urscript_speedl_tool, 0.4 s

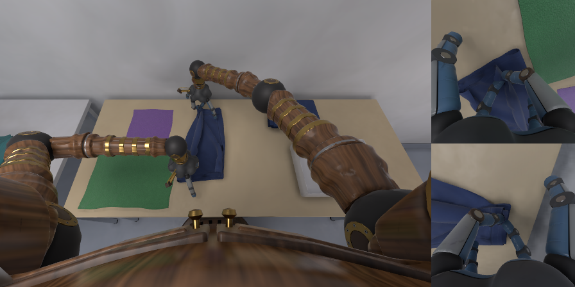R -90 848 705, -3 100 4, 65 -1 76, 0, tips 0 -11 173, 115 0 177, 1 9 172, -116 0 177. L -139 834 275, 0 100 0, -94 0 -33, 0, tips 0 8 176, 115 0 177, 0 -10 176, -116 0 177. Base. Camera 1705, 0 89 47, 100 0 0

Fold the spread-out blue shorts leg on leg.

speedl(in_tool([-0.024, 0.023, -0.056, 0.00, 0.00, 0.00]), a=5) # right
rq_move(255) # right
set_thumb([0.000, 0.000, 0.000]) # right
set_index([0.000, 0.000, 0.000]) # right
set_middle([0.000, 0.000, 0.000]) # right
set_ring([0.000, 0.000, 0.000]) # right
speedl(in_tool([0.012, -0.039, -0.087, 0.00, 0.00, 0.04]), a=5) # left
rq_move(255) # left
set_thumb([0.000, 0.000, 0.000]) # left
set_index([0.000, 0.000, 0.000]) # left
set_middle([0.000, 0.000, 0.000]) # left
set_ring([0.000, 0.000, 0.000]) # left
set_base([0.000, 0.000, 0.000])
